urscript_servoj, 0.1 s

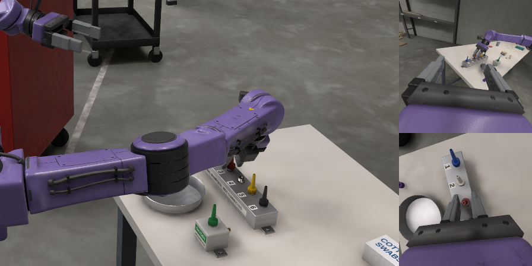R joints 95 12 77 48 106 77 -79, 659 -2 61, 5 53 -85, 100 -9 0, 28. L joints 113 124 78 129 -19 -47 131, 427 359 241, 74 -67 -10, -67 -74 0, 94. Torso joints 652. Camera -22 -1131 819, 41 78 -47, 90 -42 8
servoj([1.6508, 0.2147, 1.3522, 0.8442, 1.8493, 1.3364, -1.3733]) # right
rq_move(180) # right
servoj([1.9660, 2.1622, 1.3622, 2.2591, -0.3362, -0.8213, 2.2859]) # left
rq_move(0) # left
set_torso([0.652])

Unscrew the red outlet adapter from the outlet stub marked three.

servoj([1.7262, 0.3257, 1.2806, 1.1463, 1.7267, 1.0385, -0.6631]) # right
rq_move(163) # right
servoj([1.9666, 2.1643, 1.3620, 2.2586, -0.3348, -0.8234, 2.2853]) # left
